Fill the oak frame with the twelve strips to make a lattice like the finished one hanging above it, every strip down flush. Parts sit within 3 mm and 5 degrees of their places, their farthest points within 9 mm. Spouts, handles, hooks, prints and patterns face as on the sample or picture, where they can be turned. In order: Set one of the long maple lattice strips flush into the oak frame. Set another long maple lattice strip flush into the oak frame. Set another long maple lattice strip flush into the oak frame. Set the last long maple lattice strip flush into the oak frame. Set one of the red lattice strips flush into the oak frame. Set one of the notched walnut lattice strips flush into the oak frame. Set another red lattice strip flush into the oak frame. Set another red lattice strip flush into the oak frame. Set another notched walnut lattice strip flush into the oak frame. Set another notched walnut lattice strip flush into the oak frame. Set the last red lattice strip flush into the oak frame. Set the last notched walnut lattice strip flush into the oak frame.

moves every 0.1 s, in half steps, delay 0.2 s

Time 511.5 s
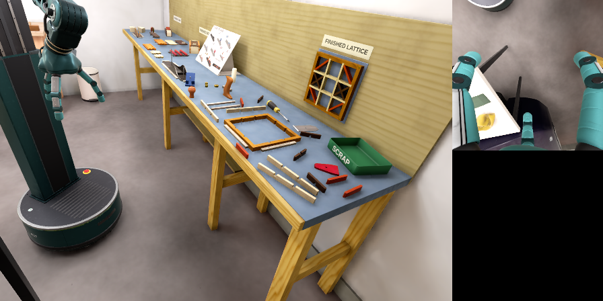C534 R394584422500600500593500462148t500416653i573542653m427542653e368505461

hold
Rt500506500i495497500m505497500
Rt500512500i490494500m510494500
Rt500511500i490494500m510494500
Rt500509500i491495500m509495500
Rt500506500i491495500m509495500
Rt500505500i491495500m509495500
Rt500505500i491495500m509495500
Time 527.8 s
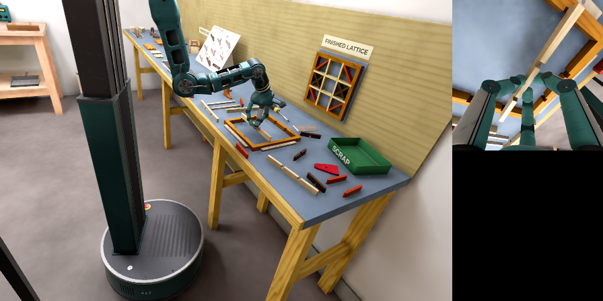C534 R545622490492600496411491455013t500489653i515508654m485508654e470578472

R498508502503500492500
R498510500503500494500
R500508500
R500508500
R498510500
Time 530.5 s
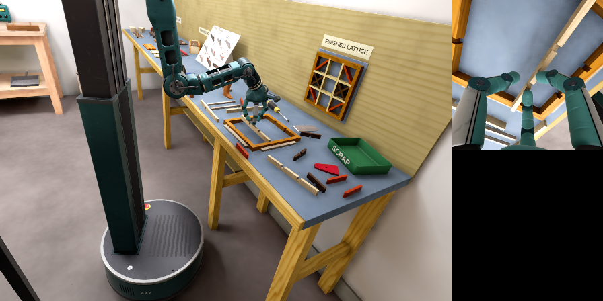C534 R543621498506600503411507455030t500477652i521512653m479512652e462579471

R502528500
R502524500
R500524500
R498524500
Ri502501501
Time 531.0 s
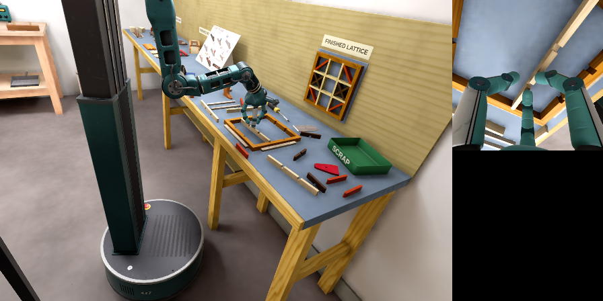C534 R543625498507600503411507455029t500477652i519511652m480512652e461579471

R498520500
hold
Ri502501502m499501502
R498516498
R503496492m498501502
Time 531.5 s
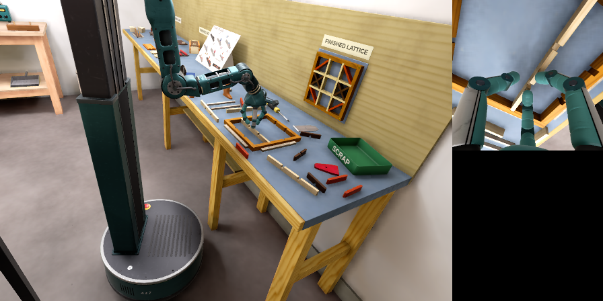C534 R543626498507600503411508455029t500477652i519511651m481511651e461579470

R509476483498498502500i503502502m498501502
R526466464496498499500i502501501
R538470441494498499500i500500499m501500500
R547482423494496501500i499499499
R555492410493494503500
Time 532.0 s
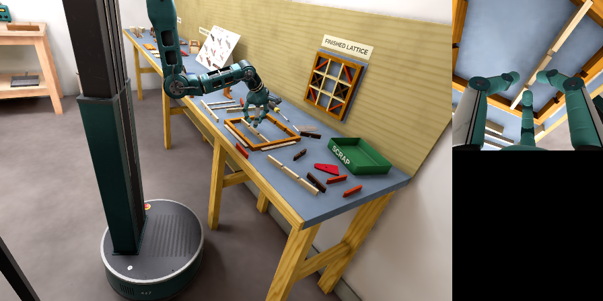C534 R546622494506600502412506454032t500477652i521512653m479512653e463579470

R557498402493494503500
R551502399493494503500m500500499
R545502398495494503500
R539500397497494504500
R532500394497494504500
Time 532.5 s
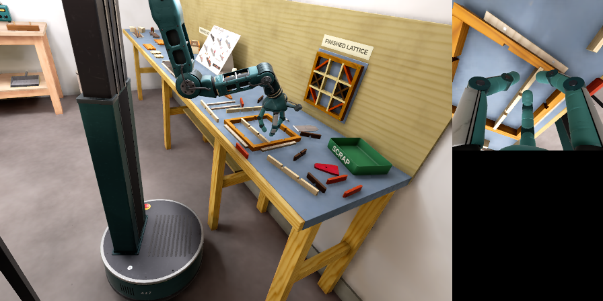C534 R559620470504600497414502449030t500477652i521512653m480512653e477576467

R528502391500494502500
R524502390502494502500
R518500391502494502500
R510500400502496500500
R504500414502496500500
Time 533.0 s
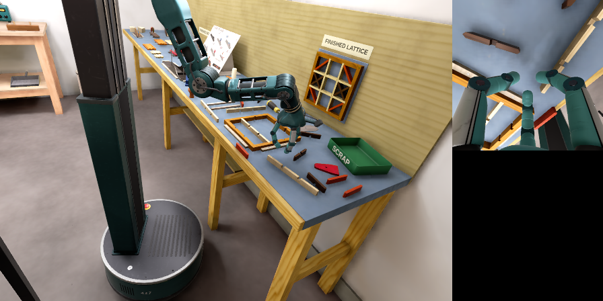C534 R568620441501600496417499444030t500477652i521512653m480512652e490570455

R501504433504496501500
R498506451
R497510469
R499510484502500500500
R499506494
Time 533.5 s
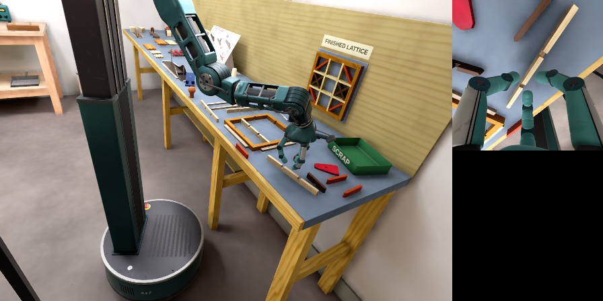C534 R569621420501600499419500441030t500477652i521512653m480512652e497563443

R500502498
hold
hold
R500510502498500502500
R500518502
R500524500
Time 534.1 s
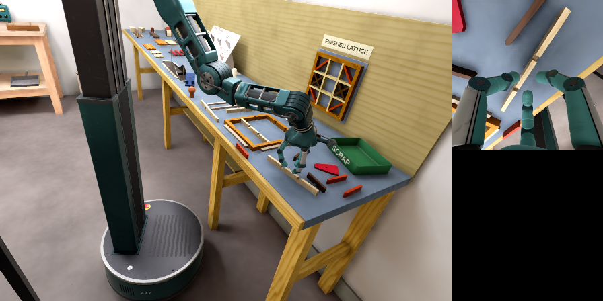C534 R569622418501600500419501441030t500477652i521512653m480512652e497562441

R500524500
R500522500500498500500
R500516500
hold
hold
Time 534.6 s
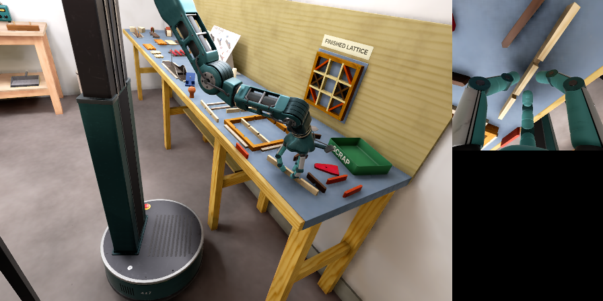C534 R569628418500600499419499441030t500477652i521512653m480512652e498561441

hold
R500500500t500514499i492495500m508495500
Rt500516497
Rt500517496
Rt500519492i494497499m505497499
Rt500519492i491495497m508495498
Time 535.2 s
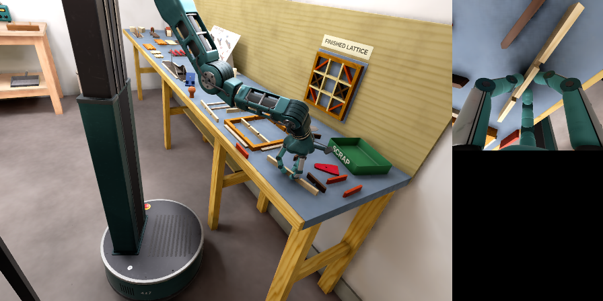C534 R569629418500600499419499441017t500486652i516509653m484509653e498561441

Rt500519492i488493496m511494497
Rt500520490i487492494m512493495
Ri485491492m515492493
Ri484491491m516491491
hold
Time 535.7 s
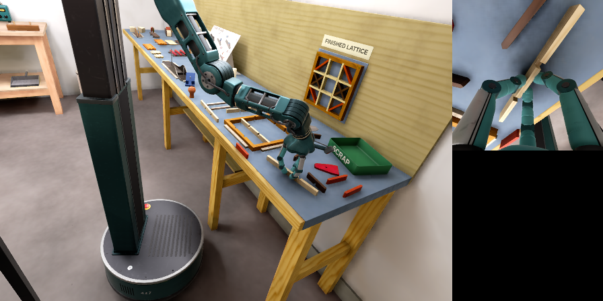C534 R569629418500600499419500441014t500489653i515509655m485509655e499561441

hold
R499484504
R498464514500502500500
R497456540
R494460572500504502500
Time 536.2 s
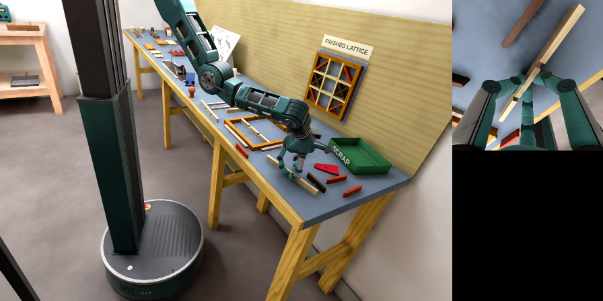C534 R569628418500600500419499441013t500489653i515509654m486508654e498561441

R491468602497506504500
R489480620497506504500
R487488628497506504500
R490492626499508504500
R490496624499508504500
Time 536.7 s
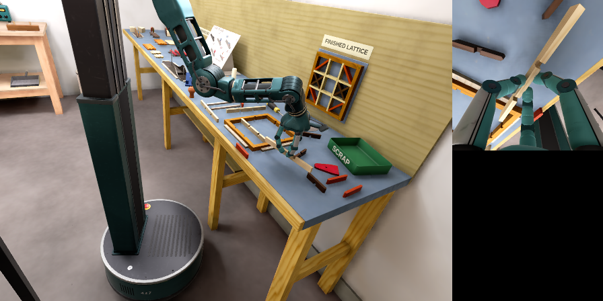C534 R567618439498600498417497444013t500489653i515509654m486508654e492569453

R488500624499506504500
R488502626499506504500
R490502626500508502500
R490504614500508502500
R490508598500506502500
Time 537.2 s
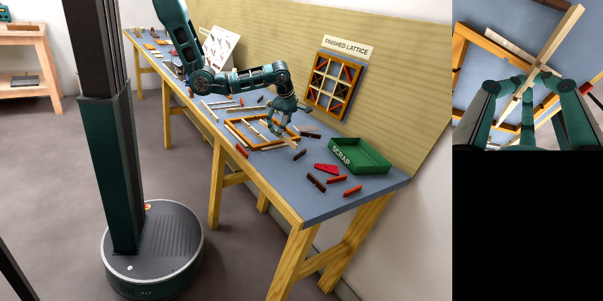C534 R564618473494600497414494450013t500489653i515509654m486508654e487572467

R492510576500504502500
R495514556500502502500
R499514532
R500516514
R499512504
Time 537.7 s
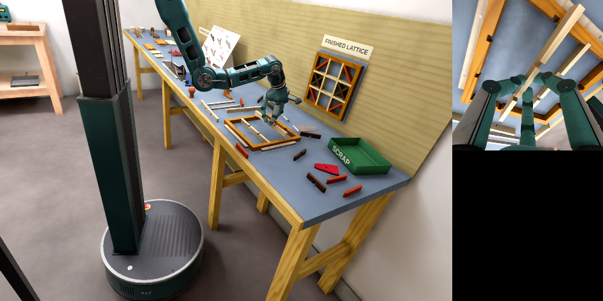C534 R561620497492600496412491454013t500489653i515509654m486508654e487572476

R500508502
R500502500
hold
hold
hold
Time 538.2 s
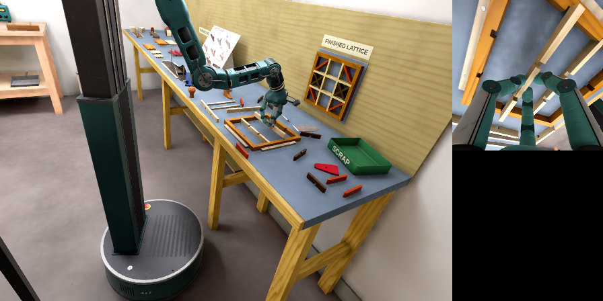C534 R561623499492600496412491454013t500489653i515509654m486508654e487572477

R500502498502502498500
R500506498503502496500
R500508498503500496500
R498508500
R498510500
R498510502
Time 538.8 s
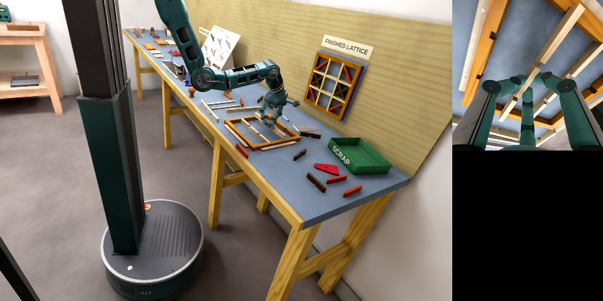C534 R561624498494600498411494454013t500489653i515509654m486508654e485573476

R498510500
R496510499
hold
hold
hold
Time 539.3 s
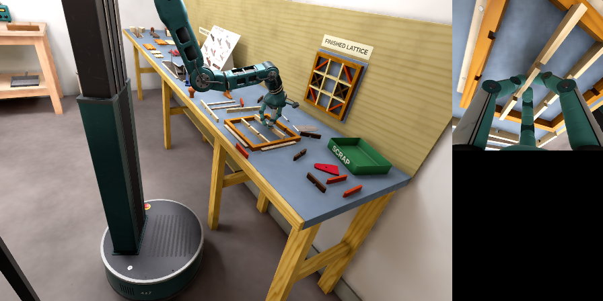C534 R561625499495600498411494454013t500489653i514508654m486508654e485573476

R498502500t500511495i499499499m501499499
R496498499t500501500i499500500m501500500
Rt500499500i501500500m499500500
R498496500t500499500
R498490502500500502500t500499499i501501499m499501499
R499482504t500498499i502501499m498501499
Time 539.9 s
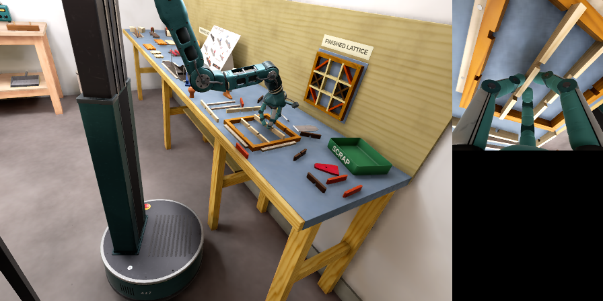C534 R561625499494600498411494454017t500486654i516509654m484509655e484573476

R504478499500500498500t500491498i506503499m494503499
R510482491503500494500t500490498
R515490482506500489500t500493499i503502499m497502499
R522498477507500483500t500498500
R527500470507500485500i499500500
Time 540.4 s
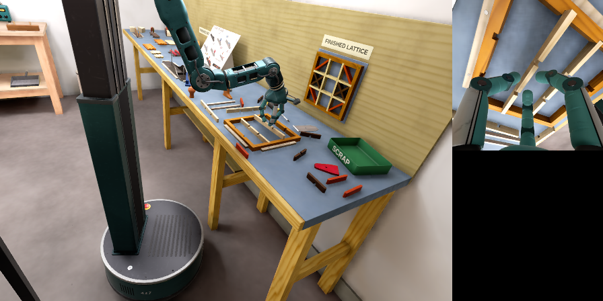C534 R562621498497600499411496454031t500477652i521512653m479512653e485573476

R527502472504500490500m501500500
R517510483503500494500
R505520493500500498500
R496524499
R496526501
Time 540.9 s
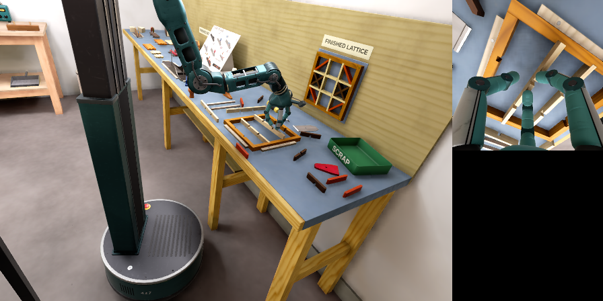C534 R568622492506600503411507454030t500476652i520511652m480512653e484574473

R496528501
R496528499
R496522499m498501501
hold
Rm497501502
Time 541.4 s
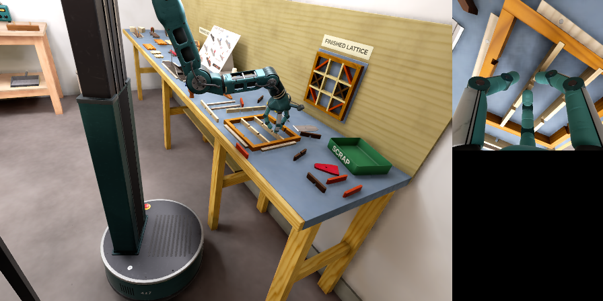C534 R568626492507600503411508454029t500476652i519511652m481511652e483574472

hold
Ri502501501m497502502
R495508503500498502500
R492486509500492502500i502501502m496502502
R486472526500480502500
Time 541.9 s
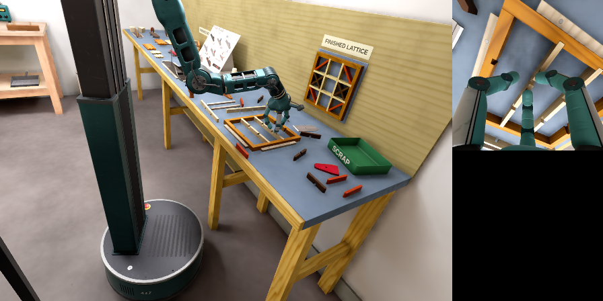C534 R567626492507600503411507454029t500476652i519511652m481511651e483574473

R478468545500466500500m499501500
R470478562500452502500i499499499m501499499
R463486575500442502500
R462492583498438502500
R462496583497436504500
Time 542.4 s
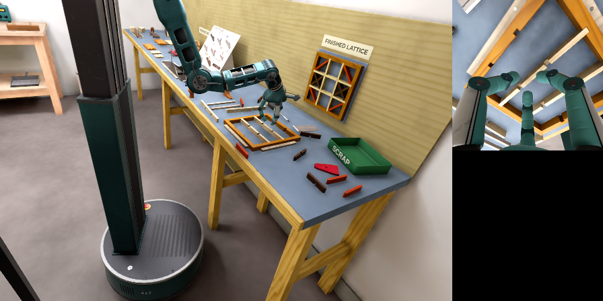C534 R562620503504600504428506430032t500476652i521512653m479512653e483574474

R462498583497436504500
R462498583498436502500
R460500583498436502500
R462500583498436502500
R463502577500440502500
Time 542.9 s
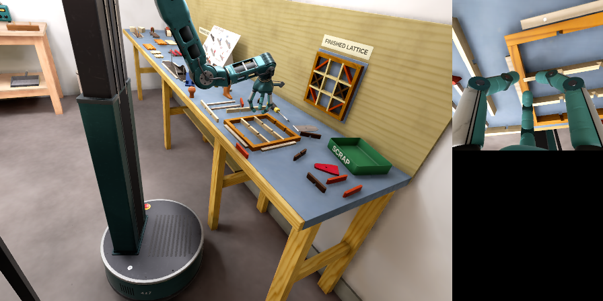C534 R551619525501600502480502402031t500476652i520512652m479512652e486572481

R468504570500446502500
R475506557498456500500
R479508543500466500500
R485510530500476500500
R491510517500486500500
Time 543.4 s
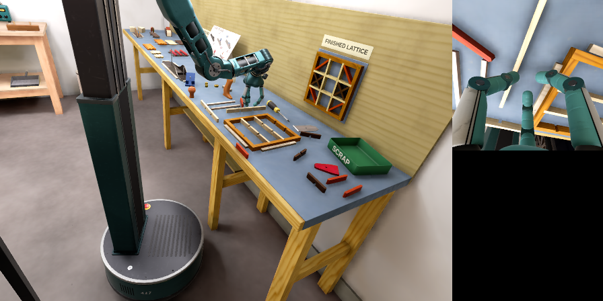C534 R543620544501600500529500404031t500476652i520512652m479512652e491567491

R497508508
hold
R500502500
hold
hold
R502508498500498502500
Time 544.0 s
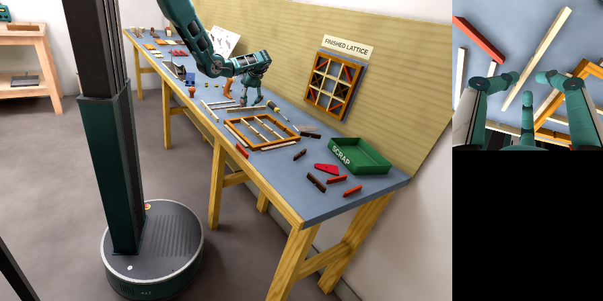C534 R541622547501600500538500407031t500476652i520512652m479512652e492565494

R502518498
R502524500
R500526500
R500522500
R500516500
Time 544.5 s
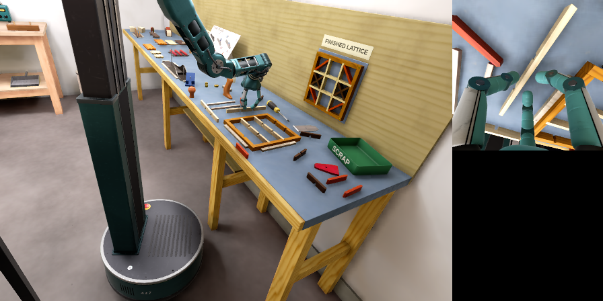C534 R541626547499600500538500408031t500476652i520512652m479512652e493565495

hold
hold
hold
Rt500514499i492495500m508495500
Rt500516497
Rt500517496
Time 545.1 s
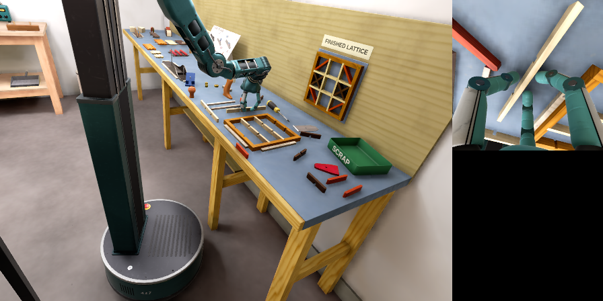C534 R541629547500600500538500408031t500476652i520512652m479512652e493564495

Rt500519493i495497500m505497500
Rt500519492i493496498m508496498
Rt500520491i489494496m511494497
Rt500520489i486492493m513493495
Ri484491491m514492493
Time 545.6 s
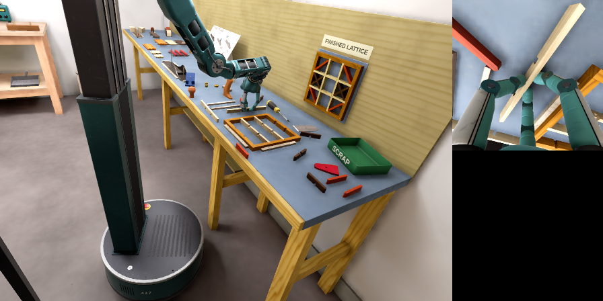C534 R541629547500600500538500408015t500489653i516509654m484509654e493564495

Rm515491491
hold
hold
R500494500489500494500
R500484500475498490500
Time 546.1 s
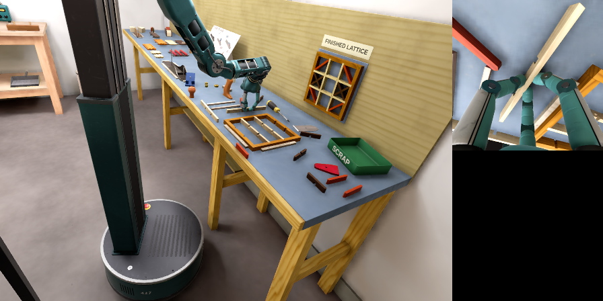C534 R541629547500600500538500408013t500489653i514508654m486508654e493564495

R495470495464488484500
R491464482457474479500
R483468467456456473500
R479474452458442469500
R479482442464434470500
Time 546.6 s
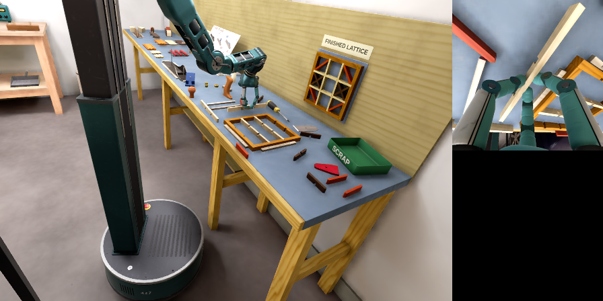C534 R541624544512597477545474415013t500489653i514508654m486508654e491563500

R482488436472428471500
R486492435480424472500
R490494436486422475500
R495496434491422478500
R498498435497420481500
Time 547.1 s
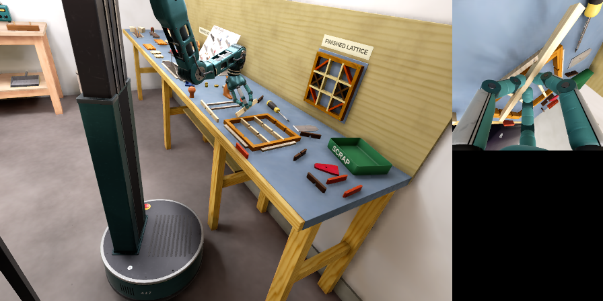C534 R537619529556578473570438465013t500489653i514508654m486508654e473574491

R504498436499418484500
R508500438500416488500
R511500443501416494500
R517500446500418498500
R523500447496418501500
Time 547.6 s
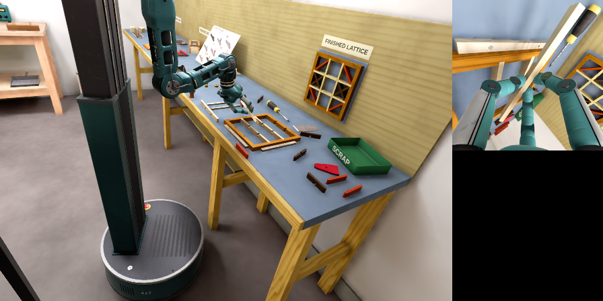C534 R538618513571567522564426520013t500489653i514508654m486508654e454580469

R529500448493418505500
R532500451489416506500
R536500453485416508500
R539502458477418506500
R541502462471420505500
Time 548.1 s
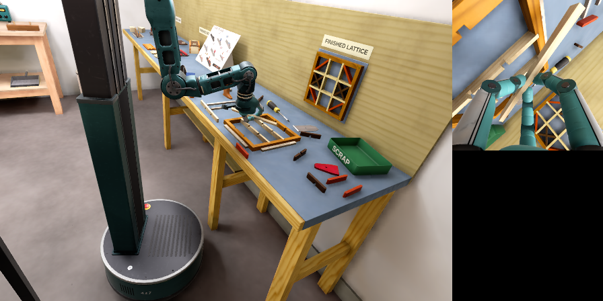C534 R543617500535570563533428561013t500489653i514508654m486508654e464579469

R542502466464424500500
R541504472458428495500
R534506479455440491500
R525510486454454484500
R515512492458472483500
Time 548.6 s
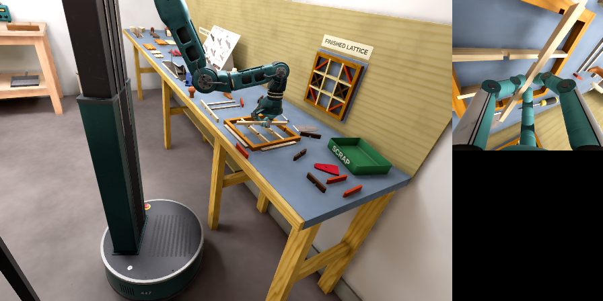C534 R553619489490587548480451585013t500489653i514508654m486508654e490571471

R506510499466486484500
R500508502476494488500
R500506502484498489500
R500504500
R500504500
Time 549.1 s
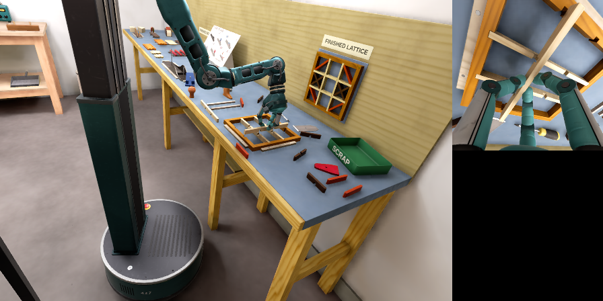C534 R557622486493599514455485588013t500489653i514508654m486508654e490571478

hold
hold
hold
R500504502494502497500
R499508504490502496500
R497510504492500497500
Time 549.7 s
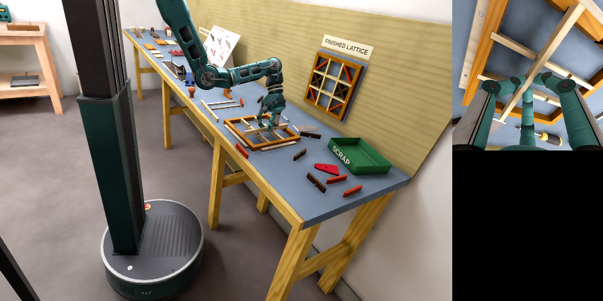C534 R557623486496599510455489588013t500489653i514508654m486508654e488571478

R500508502
R498508500
R498508500
R496510497
R498508500
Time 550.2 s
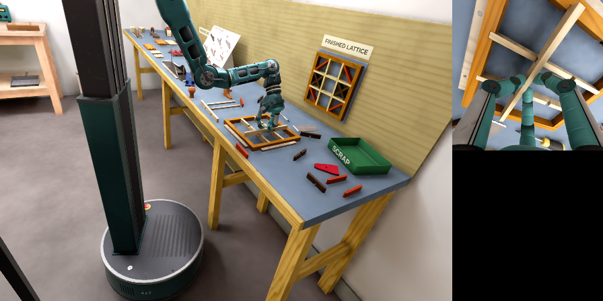C534 R557625487498600505455494589013t500489653i514508654m486508654e487572479

R498506500
hold
hold
Rt500511495i499499500m501499500
R498498500t500501500i499500500m501500500
R498498502t500499500i501500500m499500500
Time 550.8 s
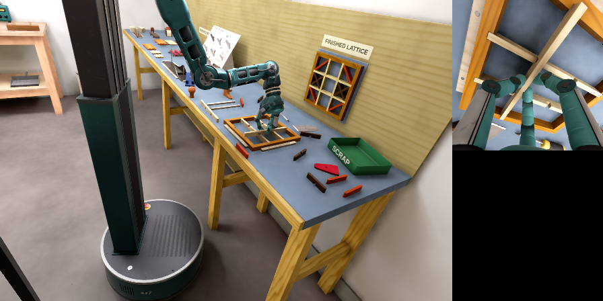C534 R557626487498600506455494589013t500489653i514508653m485508654e487572479

R498498502t500499499i501500499
R502490502502500500500t500499499i502501499m499501499
R504480501504500501500t500498499i503501500m498501499
R499478496500500500500t500491499i507504500m494504499
R487482490494500497500t500490499i506503499
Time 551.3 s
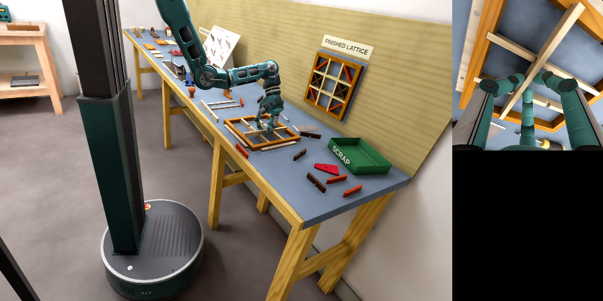C534 R557625487498600506455494589018t500485654i516509653m484509654e487572479

R477490482487500494500t500493499i503502499m497502499
R468496472483498493500t500498500i500500499
R459500467485498495500m501499500
R459502465488500496500t500501500
R473508477
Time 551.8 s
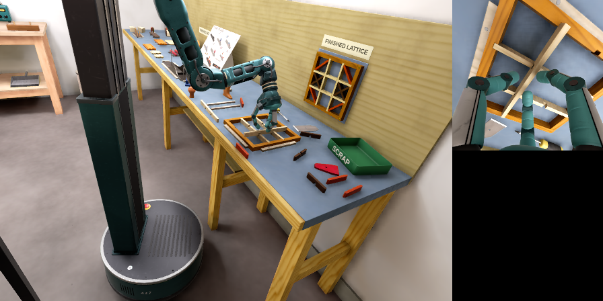C534 R553622483501600499454502589032t500476652i521512652m479512653e482574478

R489516492
R498522498
R500526500
R498526500i500500501
R496524497m499500500
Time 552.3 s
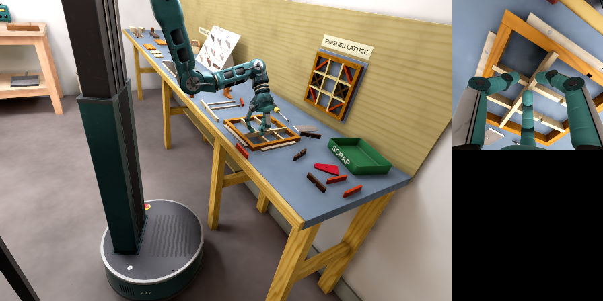C534 R547624478503600494454507589030t500477652i520512652m480512653e475576476

R494520497
hold
R498520498i502501502
Rm498501502
R498516500
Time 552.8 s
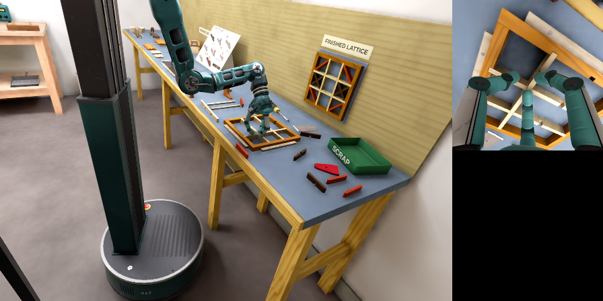C534 R546626478504600494455507589028t500477652i519511651m481511651e475576476

R493498503498496502500i503502503
R486478512500488502500
R471470530500476500500i503502502m498501502
R454474547500464500500i500500499m500500499
R439482561502454502500m501500499
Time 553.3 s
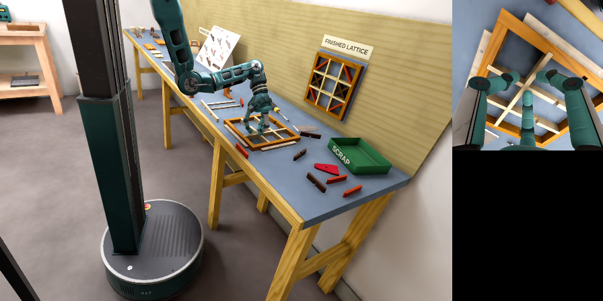C534 R545623480503600495449506586031t500477652i521512654m479512653e473577476

R432488568502446502500i499499499
R430494572502444502500
R432498572504444503500
R432498572503444505500
R430500572501444504500
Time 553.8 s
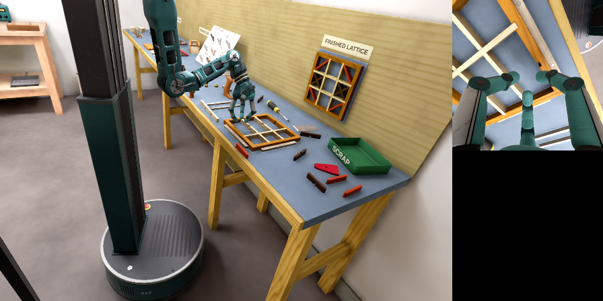C534 R527619497504600496416505554030t500477652i521512653m480512652e459580473

R429500574502442502500
R429500574504442503500
R429502574503444505500
R433504572501446504500
R439504565499450504500
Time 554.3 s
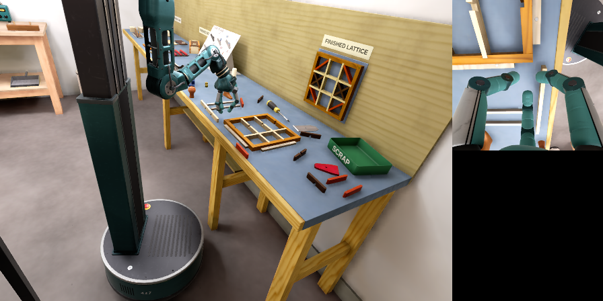C534 R508619516503600499400503504030t500477652i520512653m480512652e451580467

R446506558501456504500
R458508546501466504500
R468508533502474502500
R480510521502484502500
R490512511500492502500
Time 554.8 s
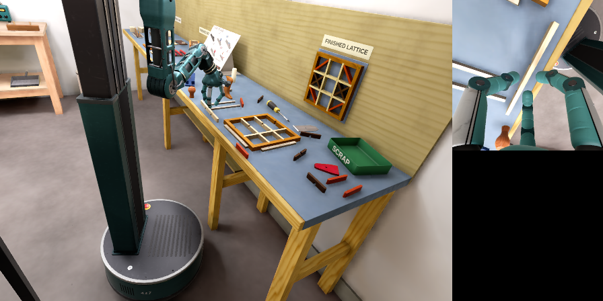C534 R494621532501600499406500465030t500477652i520512653m480512652e452580467

R495508505500496500500
hold
hold
hold
R502508498
R502518498
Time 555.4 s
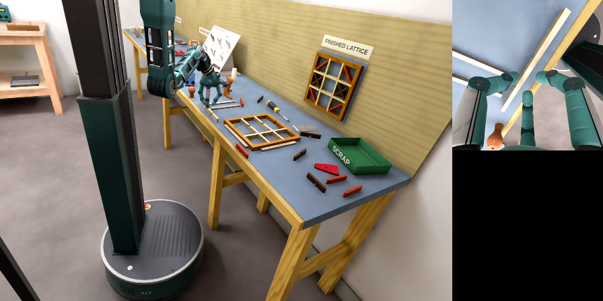C534 R492622534500600500409500459030t500477652i520512653m480512652e452580467

R500524500500500502500
R500524500
R500520500
R498516500
hold
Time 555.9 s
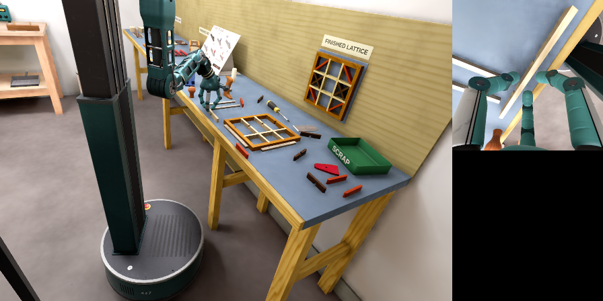C534 R492627534499600500409499459030t500477652i520512653m480512652e451580466

R500502500
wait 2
Rt500514499i492495500m508495500
Rt500516497
Rt500517496
Rt500519493i495497499m505497500
